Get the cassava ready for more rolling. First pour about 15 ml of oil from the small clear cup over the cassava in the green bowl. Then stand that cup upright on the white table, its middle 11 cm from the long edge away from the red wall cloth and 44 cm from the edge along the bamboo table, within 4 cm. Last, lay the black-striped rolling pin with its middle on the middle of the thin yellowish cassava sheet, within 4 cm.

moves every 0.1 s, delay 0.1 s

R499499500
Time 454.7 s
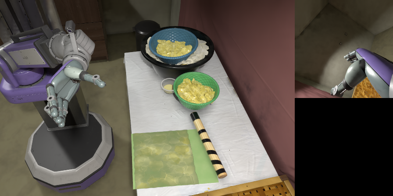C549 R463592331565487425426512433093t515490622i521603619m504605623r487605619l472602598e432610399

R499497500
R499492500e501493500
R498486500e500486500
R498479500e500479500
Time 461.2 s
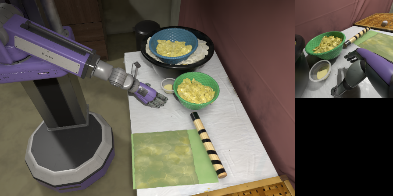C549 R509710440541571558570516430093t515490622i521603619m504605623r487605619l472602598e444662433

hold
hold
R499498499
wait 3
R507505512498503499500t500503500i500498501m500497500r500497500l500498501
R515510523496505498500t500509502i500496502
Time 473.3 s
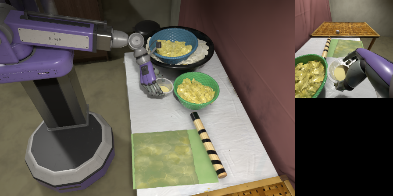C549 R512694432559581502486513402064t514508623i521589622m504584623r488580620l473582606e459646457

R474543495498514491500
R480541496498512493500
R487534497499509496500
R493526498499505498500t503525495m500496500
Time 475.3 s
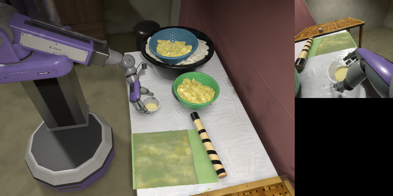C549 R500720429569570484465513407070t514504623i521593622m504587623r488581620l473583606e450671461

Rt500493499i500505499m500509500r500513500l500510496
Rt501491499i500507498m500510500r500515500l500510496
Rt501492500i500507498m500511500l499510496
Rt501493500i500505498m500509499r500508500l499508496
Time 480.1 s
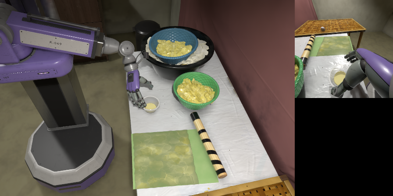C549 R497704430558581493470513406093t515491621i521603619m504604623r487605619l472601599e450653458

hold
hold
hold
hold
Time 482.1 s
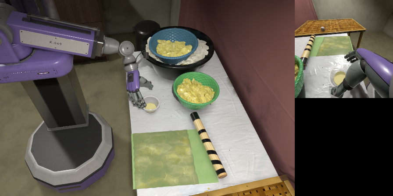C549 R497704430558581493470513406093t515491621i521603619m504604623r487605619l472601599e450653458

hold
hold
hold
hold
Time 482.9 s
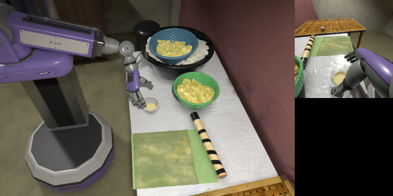C549 R497704430558581493470513406093t515491621i521603619m504604623r487605619l472601599e450653458

hold
hold
hold
hold
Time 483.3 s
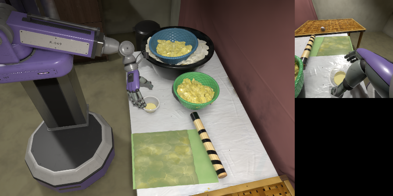C549 R497704430558581493470513406093t515491621i521603619m504604623r487605619l472601599e450653458

hold
hold
hold
hold
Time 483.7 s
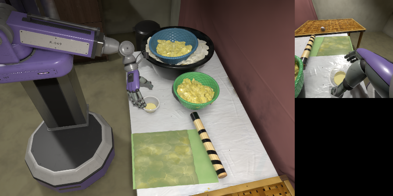C549 R497704430558581493470513406093t515491621i521603619m504604623r487605619l472601599e450653458

hold
hold
hold
hold
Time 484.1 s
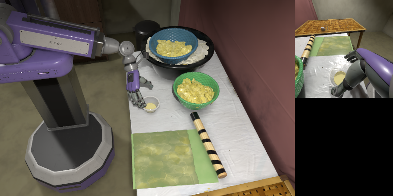C549 R497704430558581493470513406093t515491621i521603619m504604623r487605619l472601599e450653458

hold
hold
hold
hold
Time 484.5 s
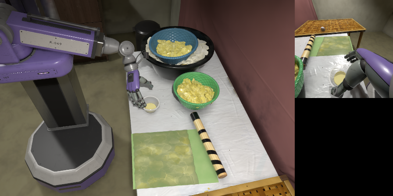C549 R497704430558581493470513406093t515491621i521603619m504604623r487605619l472601599e450653458

hold
R501499499500499501500t500502501
R505498495500495503500t500506501i500498502m500497500r500496500l500497501
R510497490500489505500t500509500i500494502m500493500r500493500l500495503
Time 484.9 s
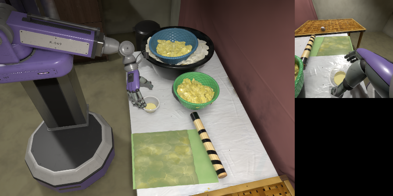C549 R497704430557582494471513405093t515492622i521603619m504604623r487605619l472601599e450653458

R516496486499482508500t500511500i500491503m500490500r500490500l500493503
R520496482498478511500t500511500i500492502m500489500r500489500
R524495480496475512500t500511500i500493502m500489500r500489500l500495502
R526495479495473512500t500510500i500492501m500489500r500489500
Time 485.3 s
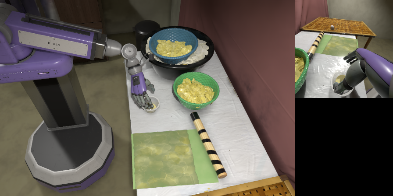C549 R503703425548588504491510401076t515503622i521595622m504594623r487594620l472594602e454651451

R527496479494472512500i500490501m500495500r500496500
R528497479493471512500t500502500m500495500r500496500l500496502
R528498480492472512500t500497500i500495500r500497500l500496502
R529499480491472511500t500498500l501495502
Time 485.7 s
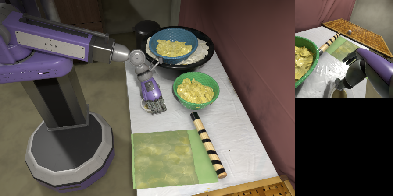C549 R514702417528595512528504404057t515513622i521584623m504585623r487585620l472591604e464648439

R528499481490472509500t500501500l501498501
R528500482489472508500t500501500i500498500m500499500l500497501
R528500482487472507500t500509499i500495500m500497499
R529501482487472506500t500501500i500501500m500500499
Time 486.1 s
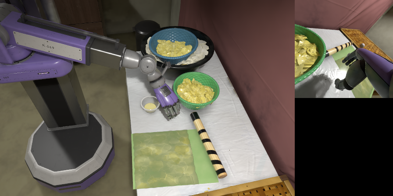C549 R525702409509599506564499423055t515512622i521582623m504582623r487582620l473586605e475648429

R529502481487472504500i500502500m500501500
R529502482486472503500
R528502482485472502500
R528503482485472500500
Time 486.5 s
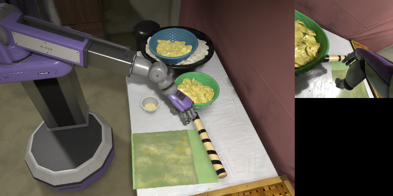C549 R537703401502599489589493455054t515513622i521582623m504582623r487582620l472584606e485650421

R528504482486473498500
R527504482486473497500
R525504483487475496500
R522503484488478496500
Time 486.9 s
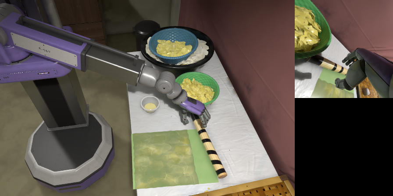C549 R549705393511595470599487495054t515513622i521582623m504583623r487582620l472584606e492654412

R518502487491482496500
R513502491494486496500
R506501495
R502500498499497499500
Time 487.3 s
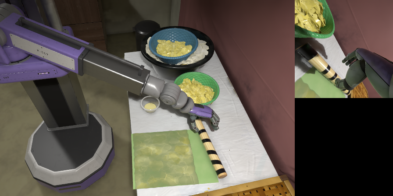C549 R558706387524589462596483523054t515513622i521582623m504583623r487582620l472584606e496658404

hold
hold
hold
hold
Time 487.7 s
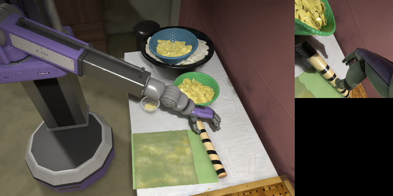C549 R558706386526589462595483525054t515513622i521582623m504583623r487582620l472584606e496658403

hold
R499499501
hold
hold
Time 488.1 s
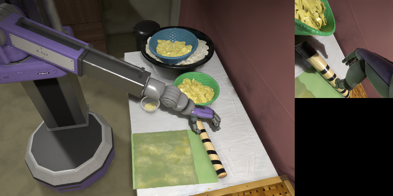C549 R558706387526589462595483525054t515513622i521582623m504583623r487582620l472584606e496658403

hold
R501509492504500501500
R503520485508500502500
R504527483508500502500
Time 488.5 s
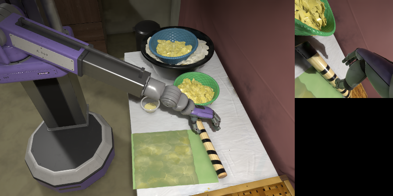C549 R559707386526590464595483525054t515513622i521582623m504583623r487582620l472584606e496659402

R504528487505500501500
R503524492
R502520495
R501511498
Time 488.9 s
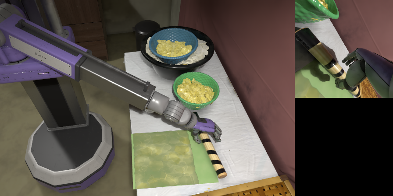C549 R560719380524593471596483524054t515513622i521582623m504583623r487582620l472584606e500668394

hold
hold
hold
Rt500504500i500496500m500496500r500497500l500497501
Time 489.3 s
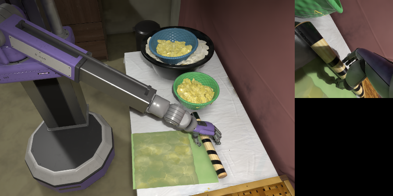C549 R561722380524593471596483524054t515513622i521582623m504583623r487582620l472584606e500671393

Rt500507500i500492500m500493500r500493500l500493501
Rt500510500i500489500m500490500r500490500l500491502
Rt500509500i500489500m500489500r500489500l500490501
Ri500489500m500489500r500489500l501491501
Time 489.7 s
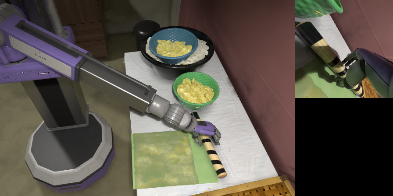C549 R561722380524593471596483524041t515519622i521575623m504576623r487576620l472578607e500671393

Rt500504500i500493500m500489500r500494500l501493500
Rt501506497i500494499m500498499r500496500l500495500
Rt502522492i499489497m501497497
Rt504533486i499484495m501494496
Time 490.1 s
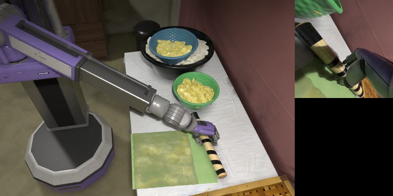C549 R561722380524593471596483524032t515520623i521568623m504568624r487566620l473568608e500671393

Rt503530488i499483495r500496499
R497493497t503532487i499476494m500486496r501492498l500497500
R494484492t503531488l500495500
R484476486
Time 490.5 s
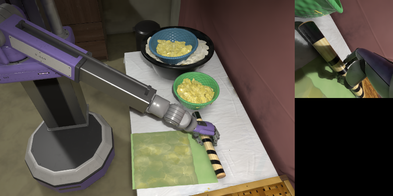C549 R561722380524593471596483524030t516524621i521570623m504569623r487566620l472567608e500671393

R469472483t502532487m501488497r500496499
R455475482t500533486m501489497
R448482483
R444489484
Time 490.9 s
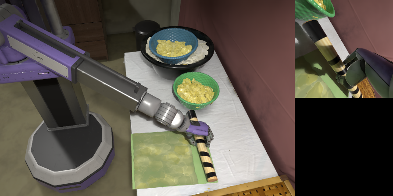C549 R550712373524593471596483524030t518523622i520568623m504567623r488562619l472562608e489662388

R443495486
R444501488
R448507489
R457514491
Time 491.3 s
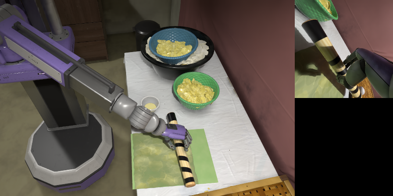C549 R527710367524593471596482524030t517523622i520568623m504567624r487562619l472562608e468660384

R471520494
R483523497
R492521498t499533486m501488495
R497514500
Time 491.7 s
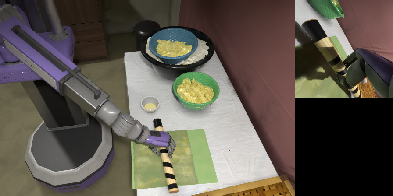C549 R514718365524593471596482524030t517523622i520568623m504567624r487562619l472562608e456666382

hold
hold
R499499501
hold
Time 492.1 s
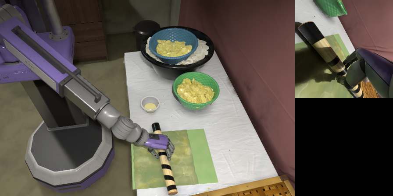C549 R513722365524593471596483524030t515522622i520567623m504567623r487562619l472562608e456669382

R499500500t500526491i500483496m500492497r500498500
Rt500509498i500494499m500497499r500499500
Rt500499500i500501500m500501500r500501500
Rl500501500
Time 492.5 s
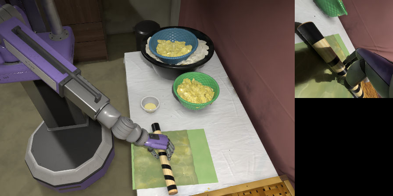C549 R513722365524593471596483524031t515522622i520568623m504567623r487563620l472562608e456669382

Ri500501500m500501500r500501500l500502500
Rt500500499i500501500m500501500r500501500
Rt500498500i500503500m500503500r500503500l500504500
Rt500496500i500507500m500506500r501506499l500509500
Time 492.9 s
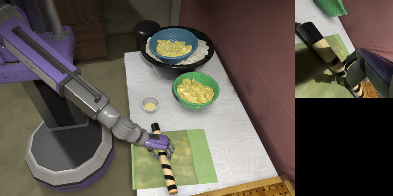C549 R513722365524593471596483524035t515520622i520570623m504569623r487565620l472564608e456669382

Rt500494500i500509499m500509499r500515499l499514499
Rt500493500i500510499m500510499r500515500l500515498
Rt500496500i501507500l500512498
Rm500504500
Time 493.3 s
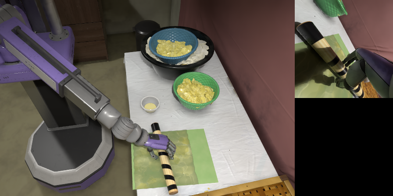C549 R513722365524593471596483524049t515514622i520579623m504578623r487578619l472577607e456669382

R499497500
R499488501r500501500
R499476501t500501500i500499500
R498465502
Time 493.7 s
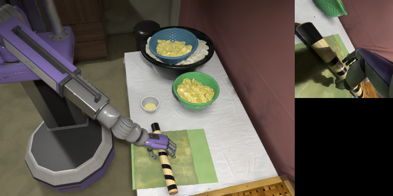C549 R513720365524593471596483523055t515512622i521583623m504582623r487582619l472584606e456668382

R497459503
R495456505
R494459506
R494465506
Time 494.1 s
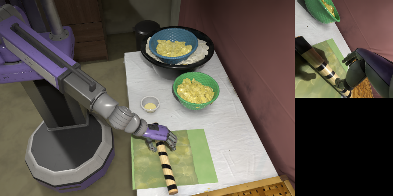C549 R512705366524593471596483524053t515514622i521582623m504582623r487582619l472584606e454655384

R495475505
R497485503
hold
hold
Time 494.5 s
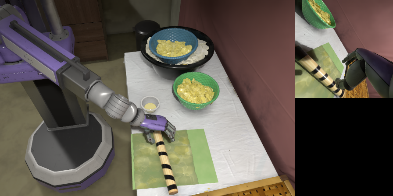C549 R511694368524593471596483524053t515514622i521582623m504582623r487582619l472584606e452646386

hold
hold
hold
hold
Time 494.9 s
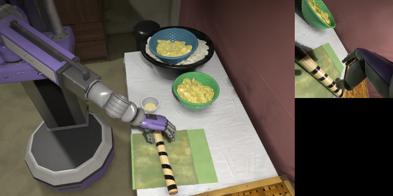C549 R511694368524593471596483524053t515514622i521582623m504582623r487582619l472584606e452646386

hold
hold
hold
hold
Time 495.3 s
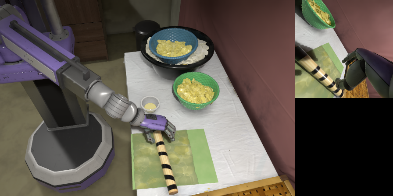C549 R511694368524593471596483524053t515514622i521582623m504582623r487582619l472584606e452646386

hold
hold
hold
hold
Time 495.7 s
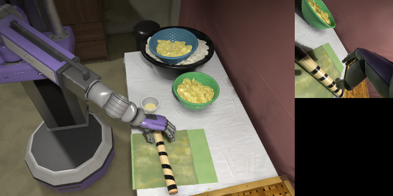C549 R511694368524593471596483524053t515514622i521582623m504582623r487582619l472584606e452646386

hold
